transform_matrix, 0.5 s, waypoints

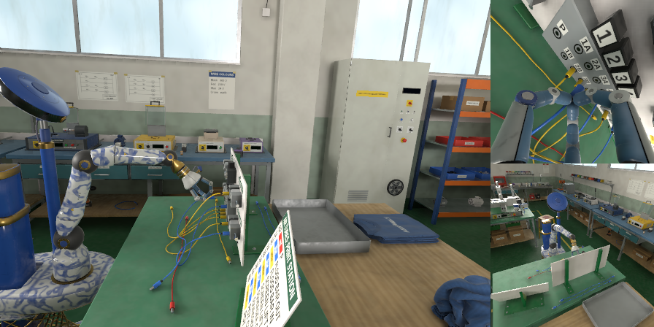R 641 76 156, 70 -7 -71, 27 -89 36, 5, tips 0 -10 133, 9 5 131, -9 6 133. Base. Camera 627 -1219 647, 13 96 -24, 99 -12 4
matrix: 0.658 0.274 0.701 0.641 0.444 -0.893 -0.068 0.076 0.608 0.356 -0.710 0.156; gripper: 0.005; thumb: 0.000 -0.010 0.133; index: 0.009 0.005 0.131; middle: -0.009 0.006 0.133
base: 0.000 0.000 0.000

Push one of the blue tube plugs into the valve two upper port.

matrix: 0.665 0.276 0.694 0.664 0.441 -0.895 -0.067 0.081 0.602 0.351 -0.717 0.142; gripper: 0.000; thumb: 0.000 -0.007 0.131; index: 0.009 0.005 0.130; middle: -0.005 0.003 0.130
